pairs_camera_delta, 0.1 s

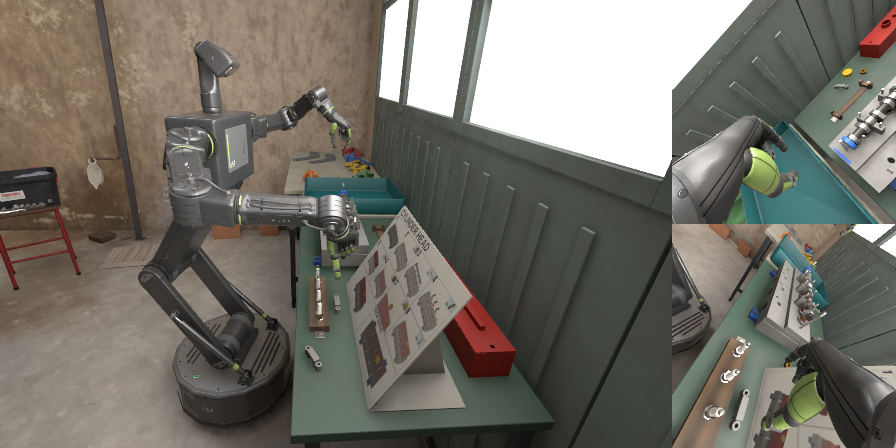R 12 110 911, 12 91 40, 15 -41 90, 60, tips 15 -5 124, 15 98 125, 6 44 74, -10 40 66, -21 39 59. L 19 -335 1425, -3 92 40, -99 -9 14, 19, tips 16 -23 124, 15 -70 125, 7 -44 74, -10 -40 66, -21 -39 59. Base. Camera 1403, 3 -91 -40

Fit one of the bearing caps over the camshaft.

R: position x=-4 y=+45 z=-3 rotation rx=+1.0 ry=-7.9 rz=-4.4 thumb thumb_x=+0 thumb_y=+0 thumb_z=+1 index index_x=+0 index_y=+0 index_z=+0 middle middle_x=+0 middle_y=+0 middle_z=+0 ring ring_x=+0 ring_y=+0 ring_z=+0 little little_x=+0 little_y=+0 little_z=+0 | L: position x=+1 y=+0 z=+0 rotation rx=+0.1 ry=-0.1 rz=+0.0 grip=-1 thumb thumb_x=+0 thumb_y=+0 thumb_z=+0 index index_x=+0 index_y=+0 index_z=+0 middle middle_x=+0 middle_y=+0 middle_z=+0 ring ring_x=+0 ring_y=+0 ring_z=+0 little little_x=+0 little_y=+0 little_z=+0 | base forward=+0 left=+0 turn_left=+0.0
